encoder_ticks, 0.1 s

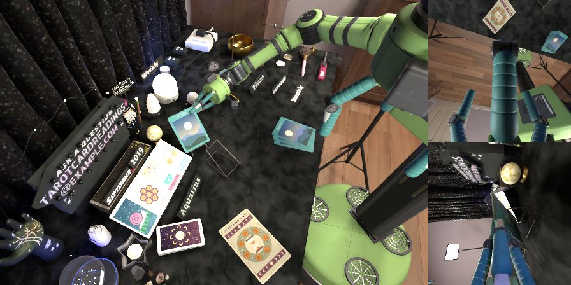R joints 15 73 -41 74 23 33 104, 565 -466 84, 92 37 -14, 10 -56 -82, 4. L joints 144 -6 -132 42 -24 107 -143, 477 18 456, 0 0 -100, 0 -100 0, 102. Torso joints 651. Camera 733 127 715, -23 -56 -80, -91 40 -2
2213,2882,1584,2885,2310,2428,3234,4,3682,1984,550,2523,1774,3267,416,102,651

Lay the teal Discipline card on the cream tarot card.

2225,2952,1582,2957,2325,2389,3296,0,3683,1985,550,2525,1774,3266,416,102,651
